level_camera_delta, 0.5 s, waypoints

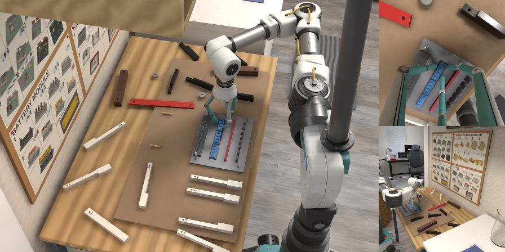R 106 1479 1252, 0 100 -2, 97 0 -25, 29, tips 0 -23 199, 17 11 198, -17 11 198. Base. Camera 1513, -1 77 64, 100 1 0

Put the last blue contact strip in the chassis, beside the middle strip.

R497458482500492500501t500500499i501501501m500499500 B500500500
